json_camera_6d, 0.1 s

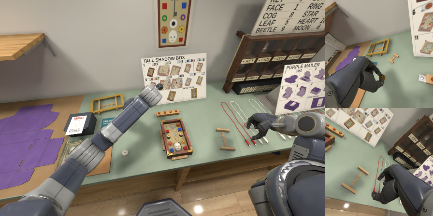R 391 104 553, 0 68 74, 3 -74 68, 24, tips 15 19 124, 15 74 125, 7 43 74, -10 40 66, -21 39 59. L -138 29 665, -5 65 76, 82 46 -34, 2, tips 15 -34 124, 16 -58 125, 7 -44 66, -10 -41 59, -22 -41 54. Base. Camera 619, 0 -68 -74
{"right": {"position": [0.391, 0.104, 0.553], "rotation": [-1.000, -0.023, 0.019, 0.030, -0.736, 0.676], "gripper": 0.024, "thumb": [0.015, 0.019, 0.124], "index": [0.015, 0.074, 0.125], "middle": [0.007, 0.043, 0.074], "ring": [-0.010, 0.040, 0.066], "little": [-0.021, 0.039, 0.059]}, "left": {"position": [-0.138, 0.029, 0.665], "rotation": [0.566, -0.607, 0.557, 0.823, 0.456, -0.340], "gripper": 0.002, "thumb": [0.015, -0.034, 0.124], "index": [0.016, -0.058, 0.125], "middle": [0.007, -0.044, 0.066], "ring": [-0.010, -0.041, 0.059], "little": [-0.022, -0.041, 0.054]}, "base": [0.000, 0.000, 0.000]}

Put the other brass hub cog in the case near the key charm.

{"right": {"position": [0.391, 0.104, 0.553], "rotation": [-1.000, -0.023, 0.020, 0.030, -0.736, 0.676], "gripper": 0.024, "thumb": [0.015, 0.020, 0.124], "index": [0.015, 0.073, 0.125], "middle": [0.007, 0.043, 0.074], "ring": [-0.010, 0.040, 0.066], "little": [-0.021, 0.039, 0.059]}, "left": {"position": [-0.087, 0.033, 0.661], "rotation": [0.616, -0.584, 0.529, 0.787, 0.495, -0.369], "gripper": 0.000, "thumb": [0.015, -0.038, 0.123], "index": [0.016, -0.054, 0.123], "middle": [0.007, -0.044, 0.065], "ring": [-0.010, -0.041, 0.059], "little": [-0.022, -0.041, 0.053]}, "base": [0.000, 0.000, 0.000]}
